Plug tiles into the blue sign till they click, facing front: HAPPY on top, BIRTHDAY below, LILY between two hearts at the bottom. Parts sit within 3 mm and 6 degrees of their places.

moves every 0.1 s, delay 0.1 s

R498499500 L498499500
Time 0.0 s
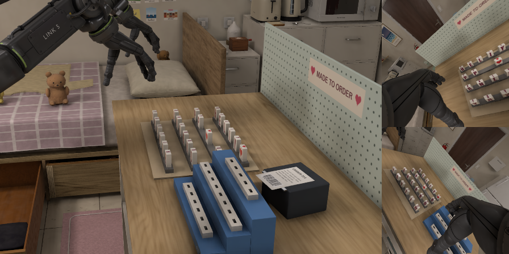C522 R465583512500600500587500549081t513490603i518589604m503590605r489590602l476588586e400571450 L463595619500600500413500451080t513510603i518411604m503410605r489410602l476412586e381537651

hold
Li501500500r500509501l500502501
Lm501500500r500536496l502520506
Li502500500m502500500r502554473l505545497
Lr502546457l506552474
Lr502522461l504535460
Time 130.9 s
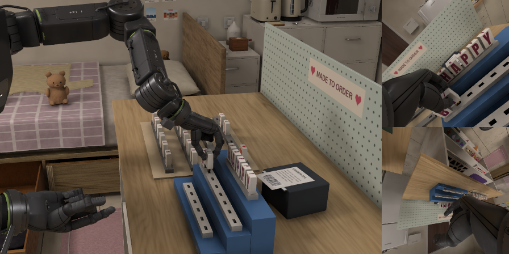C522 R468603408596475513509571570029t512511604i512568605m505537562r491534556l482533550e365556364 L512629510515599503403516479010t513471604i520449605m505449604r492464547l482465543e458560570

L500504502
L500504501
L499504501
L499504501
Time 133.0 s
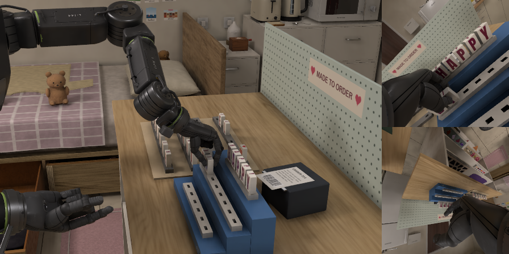C522 R467603408596475513509571570029t512511604i512568605m505537562r491534556l482533550e365556364 L511634510517599503404517479007t512468603i521449605m504449604r492464547l481465543e458564570

Le500495500
L500497501
hold
hold
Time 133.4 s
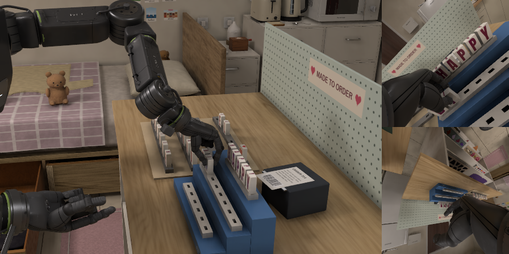C522 R468603408596475513509571570029t512511604i512568605m505537562r491534556l482533550e365556364 L512633510515599503403516480007t513469603i521450605m504449604r492464547l481465543e458563570

hold
L500498501t506463477i496519491m500518490
L500499501t501486495i499507498m500507498
Lt500501500i500499500m500499500
L500500501t500501500
Lt500501500i500498500m500498500
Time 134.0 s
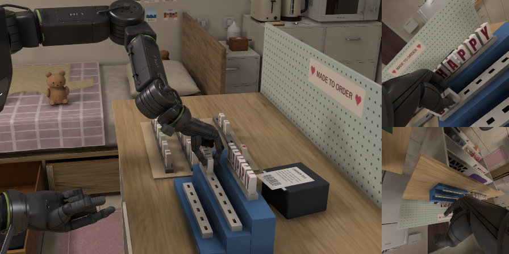C522 R468603408596475513509571570029t512511604i512568605m505537562r491534556l482533550e365555364 L512633510516599503403516479011t512472604i521448605m504448605r492464547l481465543e458563570

Lt500501499i500498500m500498500
Lt500505499i500494500m500494500r500501501l500500501
Lt501507500l501502504
Li499497500m501497500r500502505l500501503
L498494501t500506501i499496500m501496500r500501503l501502504
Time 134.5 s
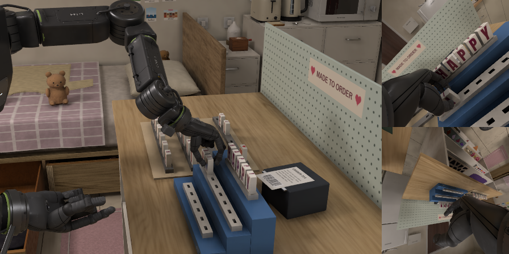C522 R468603408596475513509571570029t512511604i512568605m505537562r491534556l482533550e365555364 L512633510516599503403516479020t512476604i521443605m504443605r492464548l481465544e458563570

L496485501t500506500i499494500m501494500r500501503l500500503
L494479506t500505500i500494500r500501504l500500501
L492478514l500500501
L490484528r500500504l500500501e488488526
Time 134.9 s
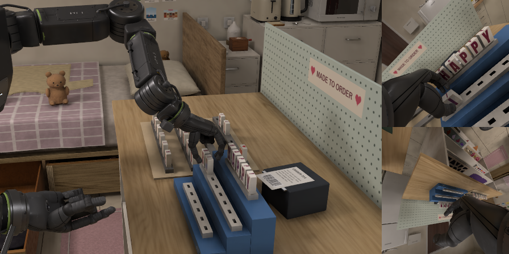C522 R468603408596475513509571570029t512511604i512568605m505537562r491534556l482533550e365555364 L511630511516599503403516479033t513483604i520438605m505437605r492466552l481466548e457561571

L489492544l501501502e481493539
L488500556500501499500e475498546
L488505562e469501551
L487508564e466503548
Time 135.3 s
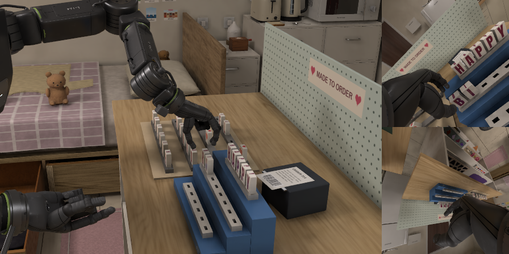C522 R468603408596475513509571570029t512511604i512568605m505537562r491534556l482533550e365556364 L508626523516599503404517480036t513485604i520436605m505436605r492466556l482467549e451558583

L487509565e461504548
L487508565
L487508565500501499500e453515543
L488509564
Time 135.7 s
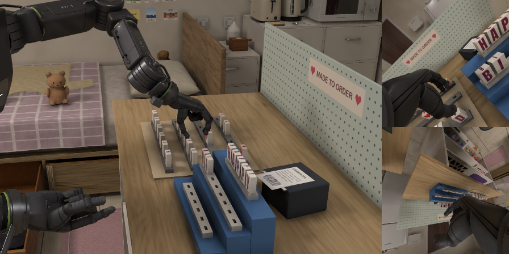C522 R468603409596475513509571570029t512511604i512568605m505537562r491534556l482533550e365556364 L504629545517599503403517481036t513485604i520436605m505436605r492466556l482467550e438559600

L488510564
L488511561501500499500
L489513554501500499500
L491516544
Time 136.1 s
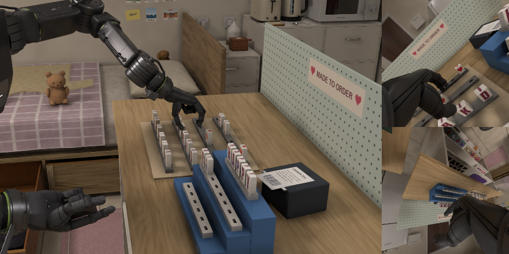C522 R468603409596475513509571570029t512511604i512568605m505537562r491534556l482533550e365556364 L500632566518598503403518481036t513485604i520436605m505436605r492466556l482467550e421564612

L493518532
L496516519
L498509509
L498504503
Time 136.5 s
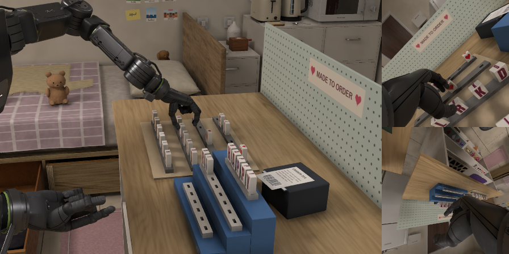C522 R468603409596475513509571570029t512511604i512568605m505537562r491534556l482533550e365556364 L497638579519598503403519482036t513485604i520436605m505436605r492466556l482467550e413567616

hold
hold
hold
hold
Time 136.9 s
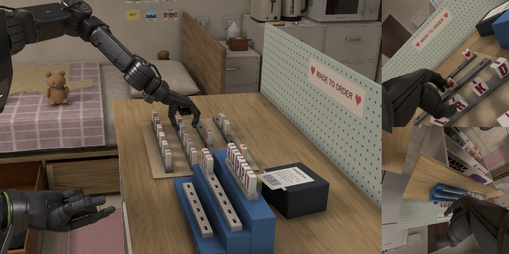C522 R468603409596475513509571570029t512511604i512568605m505537562r491534556l482533550e365556364 L497639580518598503404519482036t513485604i520436605m505436605r492466556l482467550e413567616

L500499500
L500502500t500495500i500505500m500504500
L500508499
L500514499m500504500
L499517499500501500500t500497500i500504500m500504500
L499515500t500497500i500504500m500504500
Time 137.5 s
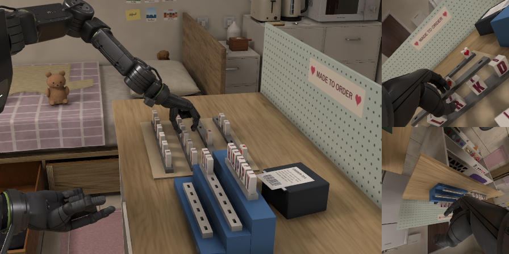C522 R468603409596475513509571570029t512511604i512568605m505537562r491534556l482533550e365556364 L498642579518598503403519482027t513480604i520441605m505440605r492466556l482467550e414568616

L499511500i500504500m500504500
L499506500t500497500i500504500m500504500
L499503500t500497500i500504500m500504500
Lt500497500i500504500m500504500
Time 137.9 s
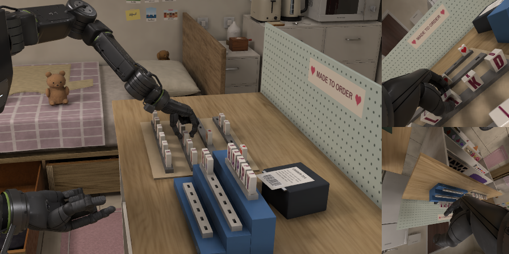C522 R468603409596475513509571570029t512511604i512568605m505537562r491534556l482533550e365556364 L498646579518598503403519483019t513477604i520446605m505445605r492466556l482467550e416569615

Lt500497500i500505500m500504500
Lt500496500i500505500m500504500
Li500505500m500504500
Lt500501500i500501500m500504500
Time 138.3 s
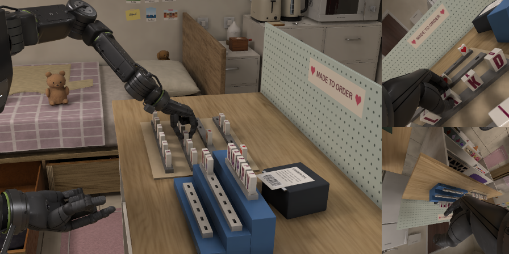C522 R468603409596475513509571570029t512511604i512568605m505537562r491534556l482533550e365556364 L498646579519598503403519482012t513475604i520450606m505449605r492466556l482467550e416569615

Lt500497499i499502499m500501499r500500499
Lt500491497i499504498m500502498r500500498l500500499
Lt501486496i499505498m500503498l500500498
L499500500r500500497l501500498
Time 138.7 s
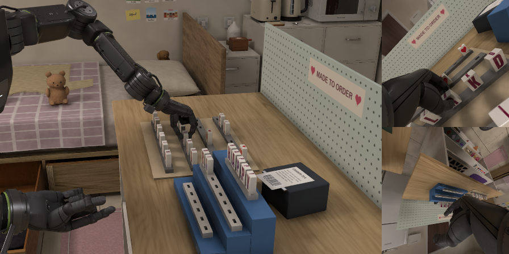C522 R468603409596475513509571570029t512511604i512568605m505537562r491534556l482533550e365556364 L498646579518598503403519482011t513474604i520452605m505450604r492466555l482467549e416569615

L499500499i499505498l501500498
Lt501489497i499506498m499505498r500500498l501499498
Lr500500498l500500498
Lr500500498l500500498
hold
